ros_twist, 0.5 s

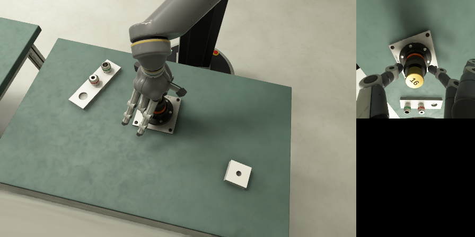R 578 -198 94, 0 1 -100, 84 -55 0, 63, tips 0 -45 176, 30 123 158, 0 42 178, -30 122 160. Camera 934 -148 765, -40 3 -92, -2 100 5

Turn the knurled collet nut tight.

twist: {linear: {x: 0.001, y: 0.002, z: 0.000}, angular: {x: 0.00, y: 0.00, z: 2.01}}
gripper: {position: 0.063}
thumb: {thumb_x: 0.000, thumb_y: 0.000, thumb_z: 0.000}
index: {index_x: 0.000, index_y: 0.000, index_z: 0.000}
middle: {middle_x: 0.000, middle_y: 0.000, middle_z: 0.000}
ring: {ring_x: 0.000, ring_y: 0.000, ring_z: 0.000}
